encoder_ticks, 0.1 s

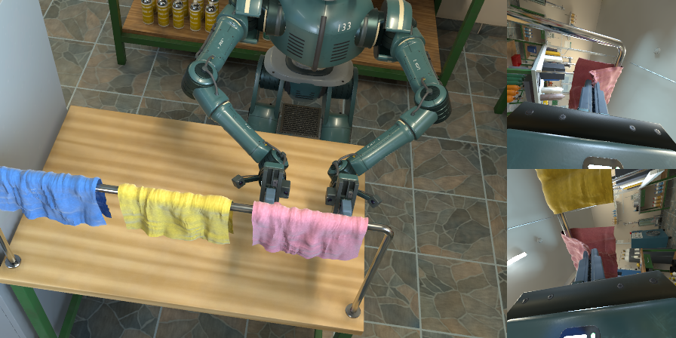R joints 90 19 -107 74 -30 -67 32, 725 -89 1102, 92 -1 39, 39 0 -92, 2. L joints 95 17 -118 75 -25 -69 38, 723 90 1092, 93 -1 38, -38 0 93, 2. Torso joints 338. Base. Camera 1479 -118 2210, -61 -1 -79, -11 99 7
3070,2259,826,2885,1702,1288,2408,2,3132,2242,705,2897,1764,1262,2485,2,338,0,0,2048

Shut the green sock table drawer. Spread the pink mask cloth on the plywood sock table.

3105,2294,827,2981,1775,1269,2350,5,3176,2275,706,2993,1829,1249,2436,1,335,0,0,2048
